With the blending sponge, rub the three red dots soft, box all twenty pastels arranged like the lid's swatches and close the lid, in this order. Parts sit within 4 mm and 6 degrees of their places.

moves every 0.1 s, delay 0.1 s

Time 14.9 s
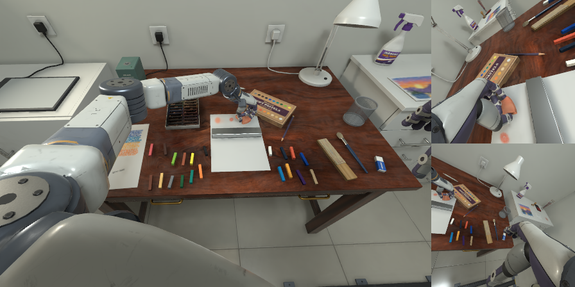C551 R582560300500600500548500588096t515488623i521606624m504606625r487607622l472604602e631531223 L529639399500600500409500457015t515476625i521431626m505461607r488432622l483468572e441573345

hold
Lm500493507
Lm500496505
hold
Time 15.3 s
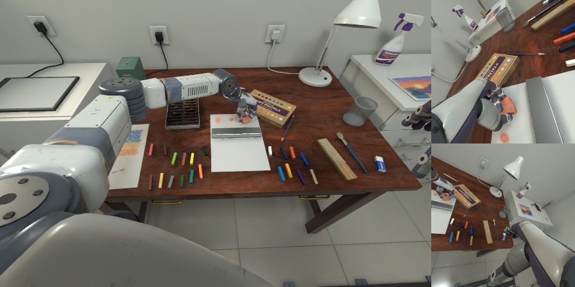C551 R582560300500600500548500588096t515488623i521606624m504606625r487607622l472604602e631531223 L529639399500600500409500457019t515476625i521431626m505454616r488432622l483468572e441573345

Lm500497504
Lm499497504
Lm499496504
Lm499496504
R500500500 Lm500496504
Lm500496504
hold
Lm500496503
L498501503
L495501508
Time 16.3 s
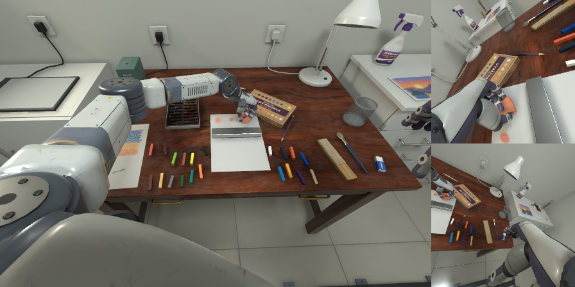C551 R582560300500600500548500588096t515488623i521606624m504606625r487607622l472604602e631531223 L529638399500600500409500458019t515475625i521431626m505452621r488432622l483468572e441573345

L490502508
L487502503
L488502495
L492502488
